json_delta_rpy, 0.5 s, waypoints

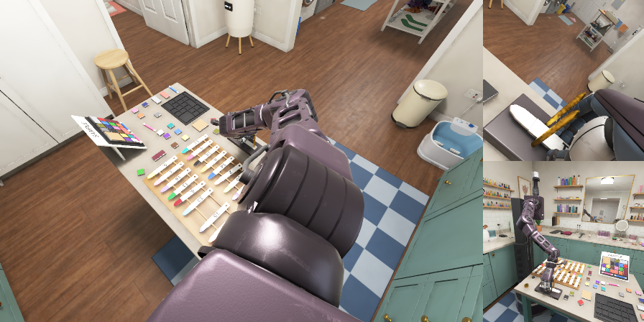R 320 -583 23, 5 -4 -100, -26 -97 3, 14, tips 13 26 105, 20 52 105, 6 52 106, -9 36 47, -18 35 42. Base. Head -64 56. Camera 81 -66 706, 24 -50 -83, -90 -44 0

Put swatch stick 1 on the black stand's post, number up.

{"arm": {"position": {"x": 0.6, "y": -0.2, "z": 37.4}, "rotation": {"roll": 0.0, "pitch": 0.1, "yaw": 0.0}, "grip": 0.36, "thumb": {"thumb_x": 0.0, "thumb_y": -6.5, "thumb_z": -0.2}, "index": {"index_x": 0.2, "index_y": 6.7, "index_z": -0.3}, "middle": {"middle_x": 0.0, "middle_y": 8.3, "middle_z": -0.3}, "ring": {"ring_x": 0.5, "ring_y": -2.5, "ring_z": 2.5}, "little": {"little_x": 0.0, "little_y": -1.0, "little_z": 3.0}}, "base": {"forward": 0.0, "left": 0.2, "turn_left": 0.0}, "head": {"pan": 0.1, "tilt": 0.0}}
